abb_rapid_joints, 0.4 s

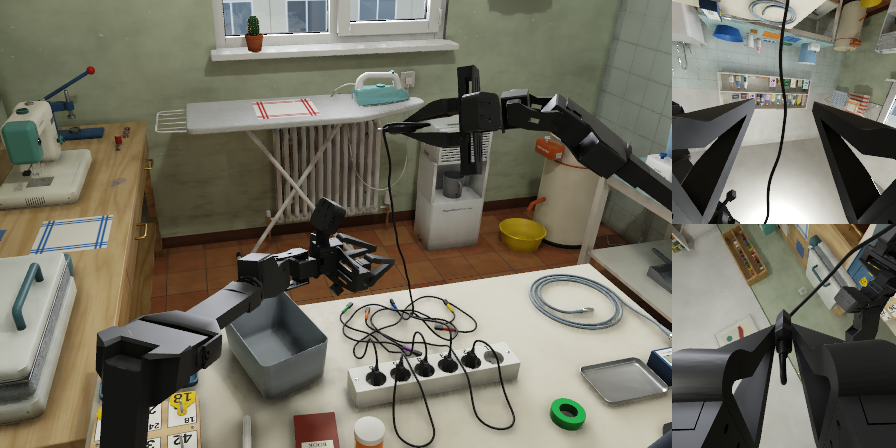R joints 54 12 47 -5 44 -63, 413 -12 517, 63 75 -22, -43 9 -90, 13. L joints 37 21 86 98 40 -105, 464 1 267, 22 -96 -15, 97 23 -4, 53. Camera -299 346 789, 83 -28 -48, -32 -95 1
T_ROB_R: MoveAbsJ [53.6,12.5,46.6,-5.2,44.0,-62.8], vmax, fine, tool0;
T_ROB_R: g_MoveTo 13.2;
T_ROB_L: MoveAbsJ [37.2,21.2,86.0,97.5,39.8,-104.5], vmax, fine, tool0;
T_ROB_L: g_MoveTo 52.8;

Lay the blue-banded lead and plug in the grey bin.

T_ROB_R: g_MoveTo 3.2;
T_ROB_L: MoveAbsJ [40.7,31.3,71.0,92.0,36.9,-97.1], vmax, fine, tool0;
T_ROB_L: g_MoveTo 26.3;
